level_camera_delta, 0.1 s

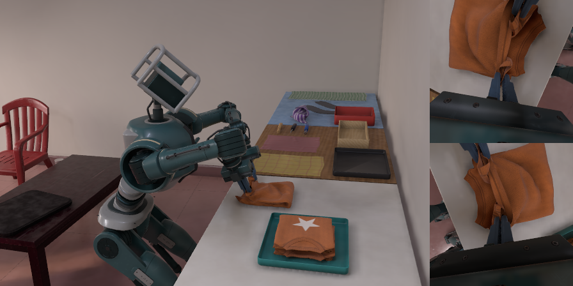R 99 732 1661, 39 91 14, 90 -34 -28, 3. L 129 732 1788, 28 92 -28, -92 33 20, 7. Base. Camera 781, -1 31 95, 100 3 0

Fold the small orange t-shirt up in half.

R498500501501500501510 L499500501501500501506
